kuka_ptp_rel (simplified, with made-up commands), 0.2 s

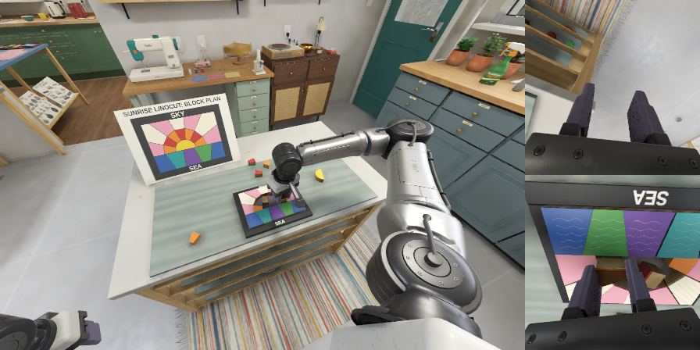R joints 80 92 -90 132 84 -83 69, 324 -422 812, 0 0 -100, 47 89 0, 32. L joints 82 34 -86 102 84 -92 47, 520 132 821, 0 1 -100, 35 94 1, 42. Torso joints 253. Base. Head -60 47. Camera 199 -69 1321, 34 -59 -74, -87 -50 0

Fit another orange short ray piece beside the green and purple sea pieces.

R: PTP_REL {A1 -1.10, A2 -0.38, A3 -0.76, A4 -0.38, A5 -1.25, A6 1.39, A7 0.17}
R: GRIP(25.6)
